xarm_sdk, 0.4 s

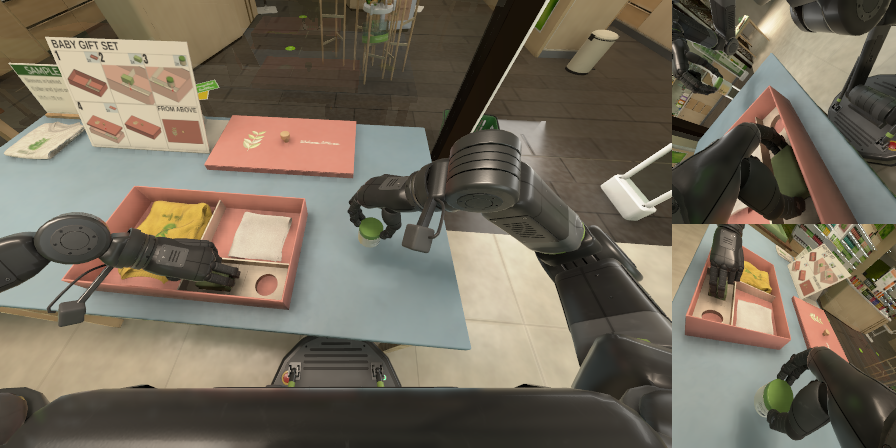R 345 -70 141, 1 0 -100, 61 79 1, 40, tips 15 19 124, 24 73 125, 6 74 126, -10 43 56, -22 41 51. L 276 267 40, 15 -2 -99, 6 100 -1, 65, tips 15 -5 124, 24 -85 126, 6 -86 125, -10 -43 56, -22 -42 51. Base. Head 0 52. Camera 109 1 515, 54 0 -84, 0 -100 0
right.set_servo_cartesian([345.1, -70.0, 141.4, 179.7, 0.3, 142.2])
right.set_gripper_position(355)
right.move_thumb(15.5, 18.5, 124.2)
right.move_index(23.5, 73.4, 125.4)
right.move_middle(6.2, 73.8, 125.8)
right.move_ring(-10.3, 43.0, 55.7)
right.move_little(-21.8, 41.5, 50.8)
left.set_servo_cartesian([276.1, 267.0, 39.7, -179.7, 8.5, 176.4])
left.set_gripper_position(577)
left.move_thumb(15.2, -5.2, 124.5)
left.move_index(24.1, -85.3, 125.6)
left.move_middle(6.1, -85.6, 125.3)
left.move_ring(-10.4, -43.2, 55.6)
left.move_little(-22.1, -42.2, 51.0)
base.move(0.0, 0.0, 0.0)
head.move(-0.1, 52.1)

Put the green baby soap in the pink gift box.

right.set_servo_cartesian([345.2, -70.0, 141.6, 179.6, 0.4, 142.2])
right.set_gripper_position(226)
right.move_thumb(15.9, 32.7, 121.3)
right.move_index(22.6, 66.0, 124.3)
right.move_middle(6.2, 66.7, 124.3)
right.move_ring(-10.5, 43.3, 55.5)
right.move_little(-21.4, 41.4, 50.8)
left.set_servo_cartesian([276.3, 266.4, 35.4, -179.7, 9.0, 176.4])
left.set_gripper_position(445)
left.move_thumb(15.5, -21.3, 124.2)
left.move_index(22.8, -77.0, 125.3)
left.move_middle(5.5, -77.7, 124.0)
left.move_ring(-10.6, -43.5, 55.3)
left.move_little(-21.4, -41.3, 50.7)
